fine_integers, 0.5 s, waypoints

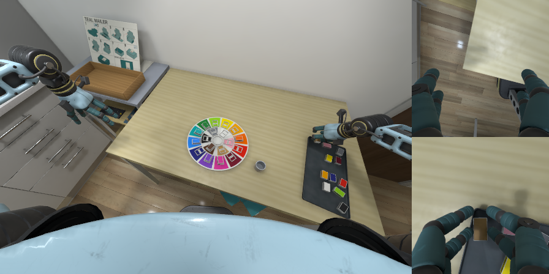R 496 -516 59, 42 -6 -91, -15 -99 0, 16, tips 19 -17 131, 19 16 131, -19 18 132, -19 -18 132. L 439 443 195, 0 0 -100, 0 -100 0, 112, tips 19 66 131, 19 -66 131, -19 -66 131, -19 66 131. Base. Camera 122 3 610, 52 3 -85, 5 -100 0
49638,-51574,5864,30295,-2237,6664,1648,1858,-1654,13118,1857,1614,13056,-1857,1845,13169,-1857,-1843,13158,43905,44285,19545,-31407,3,38,11170,1857,6610,13105,1857,-6607,13105,-1857,-6607,13104,-1857,6613,13102,0,0,0

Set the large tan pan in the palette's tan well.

47988,-39526,9009,30685,-258,6760,1788,1858,-1725,13143,1857,1733,13069,-1857,1645,13169,-1857,-1543,13158,43896,44323,19531,-31414,4,37,11170,1857,6610,13105,1857,-6607,13105,-1857,-6607,13105,-1857,6613,13102,3,-10,0
